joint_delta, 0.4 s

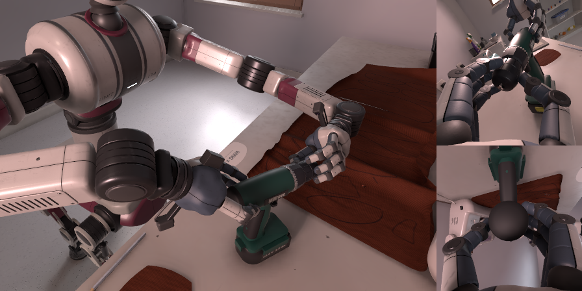R joints 127 58 91 100 116 49 62, 722 -170 194, 35 68 -64, -89 46 0, 50, tips 0 -34 145, 23 26 147, 0 33 147, -23 28 146. L joints 105 14 112 38 -25 -74 -34, 792 -23 188, -10 -100 -2, -82 9 -56, 34, tips 0 22 142, 23 -18 145, 0 -30 148, -23 -18 145. Torso joints 54. Camera 880 -495 580, -43 67 -60, 84 55 1

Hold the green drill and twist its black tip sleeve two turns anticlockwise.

R503500501502500503501486t500534488i500482494m500482496r500481494 L517513436517577524999485t500475490i500510497m500528489r500510497 T499
